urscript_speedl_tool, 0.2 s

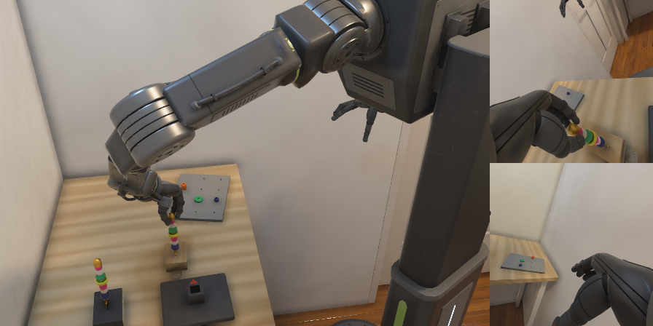R 272 676 1148, -49 86 -14, -76 -34 55, 81, tips 13 -10 103, 18 89 104, 3 90 105, -11 90 102, -24 88 86. L -172 743 869, 0 100 -1, -46 -1 -89, 17, tips 14 -24 104, 20 -53 105, 4 -55 105, -8 -36 48, -18 -35 44. Base. Camera 882, 0 57 82, 100 1 0

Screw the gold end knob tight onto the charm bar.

speedl(in_tool([0.001, -0.001, -0.001, 0.00, 0.00, 0.00]), a=5) # right
rq_move(0) # right
set_thumb([0.000, 0.000, 0.000]) # right
set_index([0.000, 0.000, 0.000]) # right
set_middle([0.000, 0.000, 0.000]) # right
set_ring([0.000, 0.000, 0.000]) # right
set_little([0.000, 0.000, 0.000]) # right
speedl(in_tool([0.004, 0.004, 0.004, -0.01, 0.02, -1.19]), a=5) # left
rq_move(188) # left
set_thumb([0.000, 0.000, 0.000]) # left
set_index([0.000, 0.000, 0.000]) # left
set_middle([0.000, 0.000, 0.000]) # left
set_ring([0.000, 0.008, 0.014]) # left
set_little([0.002, 0.004, 0.016]) # left
set_base([0.000, 0.000, 0.00])
